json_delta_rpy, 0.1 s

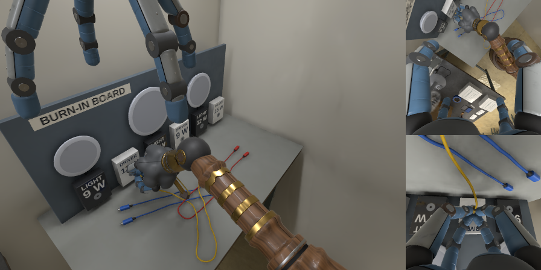R 842 196 77, 72 19 -67, 28 81 52, 3, tips 0 -14 177, 15 5 177, 1 9 174, -9 -2 174. L 618 279 501, 0 0 -100, 0 -100 0, 195, tips 0 110 179, 110 0 179, 0 -110 179, -110 0 179. Camera 347 397 616, 57 -55 -60, -68 -73 2

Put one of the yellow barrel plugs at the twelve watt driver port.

{"right": {"position": {"x": 3.6, "y": 0.4, "z": -3.7}, "grip": 0.00}, "left": {"position": {"x": 0.4, "y": -0.1, "z": -0.1}}}
